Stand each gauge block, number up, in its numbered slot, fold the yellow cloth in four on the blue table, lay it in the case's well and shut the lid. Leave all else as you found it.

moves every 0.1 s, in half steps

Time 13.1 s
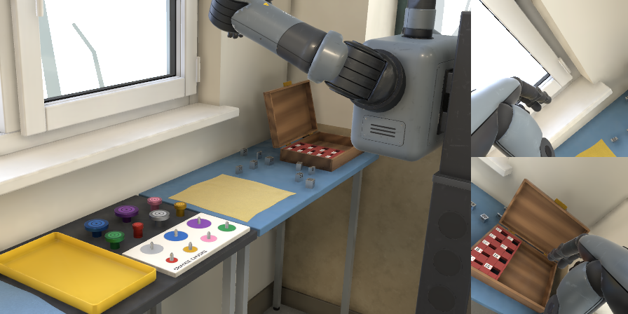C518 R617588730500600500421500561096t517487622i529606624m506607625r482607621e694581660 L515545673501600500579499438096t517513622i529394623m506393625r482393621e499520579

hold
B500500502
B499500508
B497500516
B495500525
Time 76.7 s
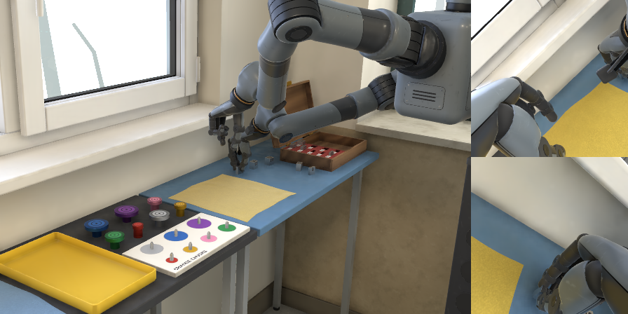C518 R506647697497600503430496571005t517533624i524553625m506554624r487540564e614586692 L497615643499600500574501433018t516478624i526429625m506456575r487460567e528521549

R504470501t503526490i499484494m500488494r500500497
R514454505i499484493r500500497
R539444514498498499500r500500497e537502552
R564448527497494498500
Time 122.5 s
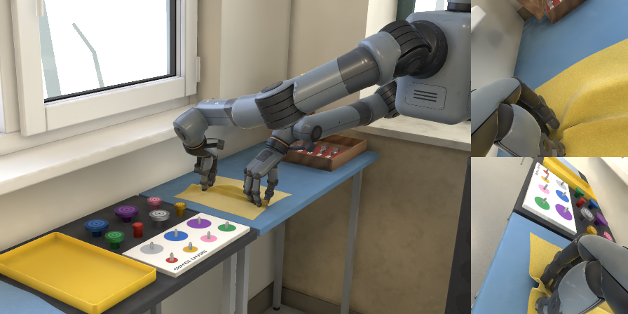C518 R521650632500600501420501440012t516530624i525560625m506558625r487540567e617591689 L484650660500600500470500405013t518473625i524443625m506444625r487460566e525572573

Rt500506500i499493500m500495500 Lt499491499i499507499m500506499
Rt500506500i499493500m500494500 Lt499491499i499506500m500505500
Rt500506499i499492499m500494499 Lt499491499i500505500m500504500
Rt500506500i500497499m500494500 Lt499491499i500506499m500504500
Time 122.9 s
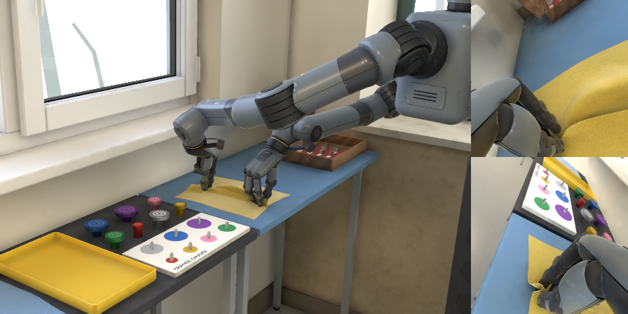C518 R521650632500600501420500440001t516536624i524554626m506552625r487540567e617591689 L484650659500600499470499405002t518469625i524449625m506450625r487460566e525572573

Rt501506500m500494500 Lt499493498i500503499m500502499
Rt501504499i500496499m500498499 Lt501478492i499510496m500508495r500500499
Rt503520492i499485495m500490494r500500498 Lt503465484i499516492m500514491r500500497
Rt505535483i498477491m500483489r500500497 Lt505462479i498520489m500516489
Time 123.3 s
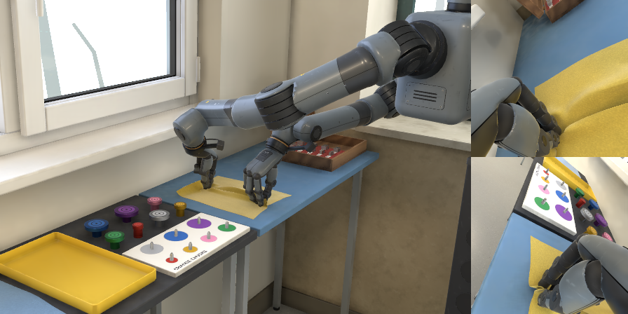C518 R521650632500600501420500440000t516536624i524553626m506551625r487540566e617591689 L484651659500600499470499405000t517459622i524453624m506457621r487460565e525572573

Rt507543477i498474488m500479487 Lt506466481i498520490m500512492r500500497
Rr500500497 Lr500500497
R503502502r500500497 L501500498
R507492500t508544476m500479487r500500497 L502490497t506466481i498521489m500511493r500500497
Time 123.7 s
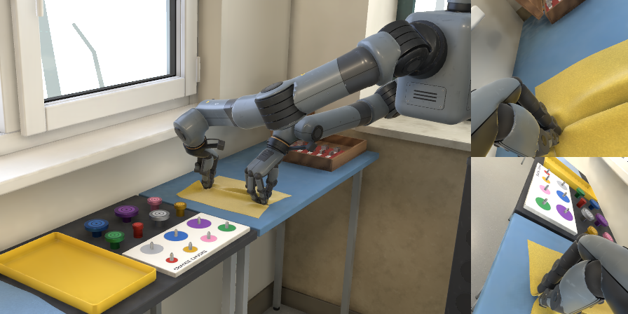C518 R522650632501600501420501440000t514537624i523546624m506549624r487540562e618591689 L485651659500600500470500405000t516458622i524452624m506458620r487460561e525572573

R508480498r500500497 L501478498
R511468491499500502500r500500497e506496516 L504468498t506465480r500499497
R513468492498500503500 L508466496m500511493
R512472494r500501498 L505472496r500499498
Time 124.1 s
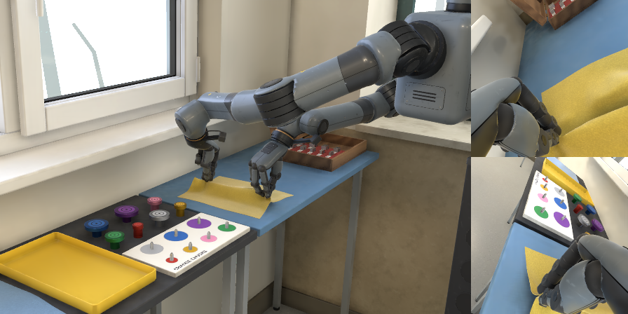C518 R525643630499600500420499440000t514537624i523546623m506548624r487540559e619591692 L485644659500600500470500405000t516459622i524452624m506459620r487459558e525569569

R507484497 L503486499r500499499e497488493
R501494498r500501499 L500496500m500512492r500499499e497490498
R501500498r500501499 Lr500499499
Rr500501499
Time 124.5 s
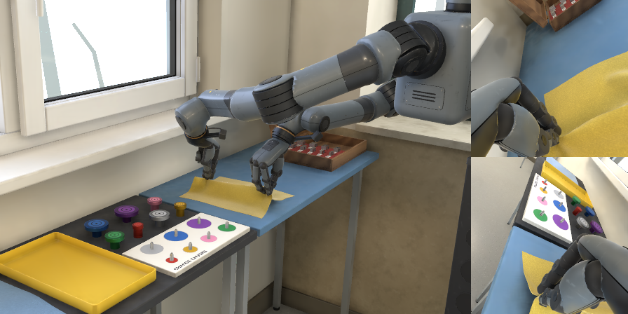C518 R525642630499600500420500440000t514537624i523546623m506548625r487542557e620591693 L486643658500600500470500405000t516459622i524452624m506459621r486458557e524568568

Rr500501499
hold
hold
hold
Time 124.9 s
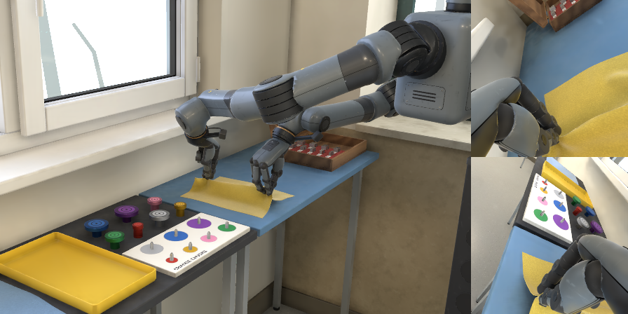C518 R525642630499600500420500440000t515537624i523546623m506548625r486543556e620591693 L486643658500600500470500405000t516458622i524452624m506459621r486457556e524568568

hold
hold
hold
R500500500
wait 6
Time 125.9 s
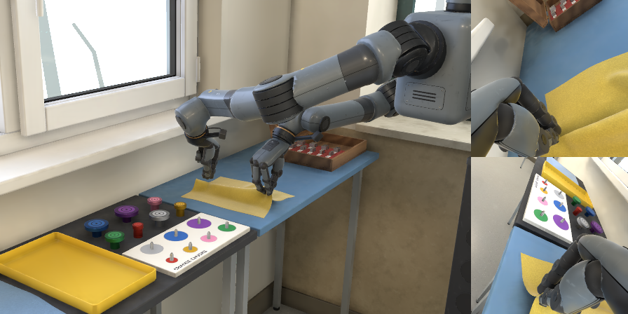C518 R525642630499600500420500440000t514538624i523546623m506548625r486543556e620591693 L485643659500600500470500405000t516457622i524451624m506459621r486457556e524568568

hold
hold
Lt502484494i499508496m500499499r500500501
Lr500501502
Lt504476489i499514493m500503497r500501503
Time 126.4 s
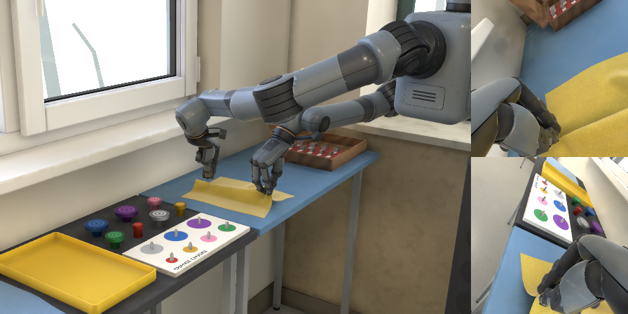C518 R525642630500600500420500440000t514538624i523546623m506548625r486543556e620591693 L485643659500600500470500405000t517456622i524448625m506456621r487458558e524568568

Lt504472485i499518491m500507495r500499499
Lt503479489i499514493m500505497r500499498
Lt502488493i499510495m500501499
Lt500496497i500506498m500497502r500499498
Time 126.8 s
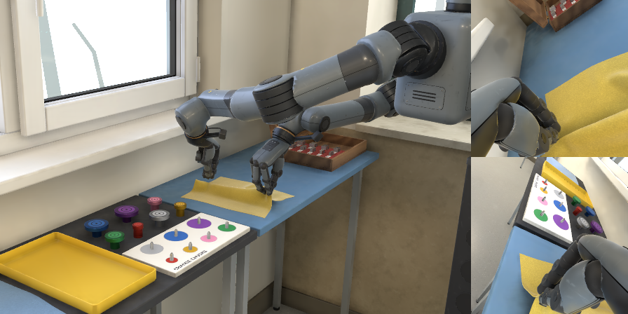C518 R525642630499600500420500440000t515538624i523546623m506548625r486543556e620591693 L485643659500600500470500405000t517455621i524448625m506456621r486457556e524568568

Lt499504500i500501500m500494503r500499498
Lt499504500m500493503r500500499
Lt499504500i500501500m500494503r500501503
Li500501500m500494503r500502504
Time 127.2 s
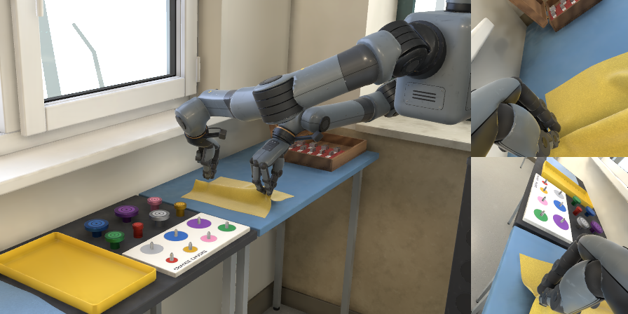C518 R525642630499600500420500440000t515538624i523546623m506548625r486543556e620591693 L485643659500600500470500405000t517460621i524447625m506451623r486457557e524568568

Lr500501504
R499484502502500501500 L500484500503500502500t500499499i500501499m500500501r500501503
R496464502504500505500 L501462498505500506500t502483494i499509496m500508496
R495442504506500509500 L502442497506500509500t504470486i499516492m500515491
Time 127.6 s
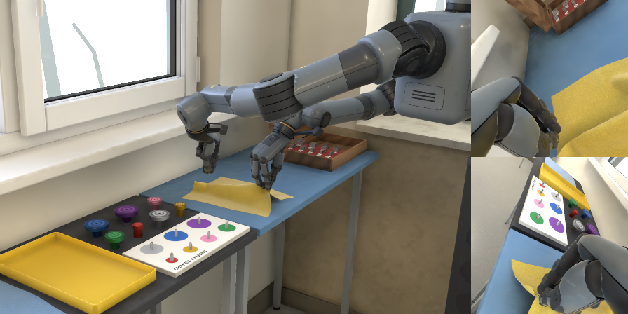C518 R524637631497600502420499440000t515538624i523546623m506548625r486543556e619590693 L485637659497600502470501405000t516457620i524449624m506451624r487459560e524566565

R495428504509500511500 L503428495508500510500t504472485i499516492m500514491r500499497
R499420502506500512500 L507420493508498510500t503481490i499512494m500509494
R507422497506498509500 L512424489506498509500t502490495i499508497m500505497
R518432491505498506500 L521434483504498505500t501498498i500504499m500502499r500499498
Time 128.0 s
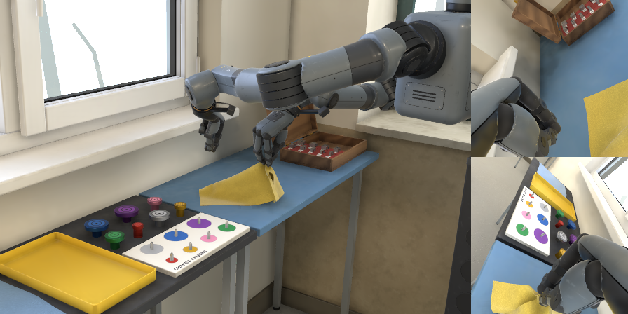C518 R525620630489599507421496439000t515538624i523546623m506548625r486543556e618587697 L487621657489599507471504404000t516455620i524448625m506451623r487458557e525558556

R529444483502498504500 L530446477503498502500t500505501i500500501m500498501r500499498
R531474490 L532474486t500506501i500499500m500497501e508468471
R528508505500498500500 L528508505m500498501r500501502
R526530523497498501500 L524530521498500499500r500501503
